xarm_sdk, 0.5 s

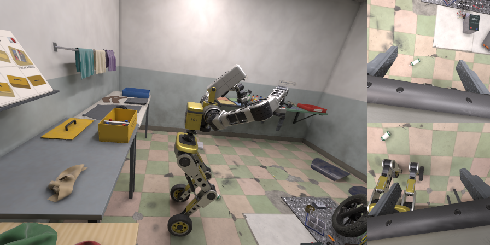R 385 -231 1092, 0 0 -100, 34 -94 0, 108. L 410 234 1059, 50 0 -86, 0 -100 0, 108. Base. Camera -208 -1189 1400, 6 93 -35, 99 -1 13
right.set_servo_cartesian([385.2, -231.2, 1092.5, 179.9, 0.0, 20.1])
right.set_gripper_position(834)
left.set_servo_cartesian([409.6, 233.5, 1059.2, 180.0, -30.2, -0.2])
left.set_gripper_position(838)
base.move(0.0, 0.0, 0.0)

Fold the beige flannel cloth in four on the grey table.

right.set_servo_cartesian([384.8, -231.4, 1092.6, 179.9, 0.1, 20.1])
left.set_servo_cartesian([409.4, 233.5, 1059.4, 180.0, -30.3, -0.3])
base.move(0.0, 0.0, -17.9)
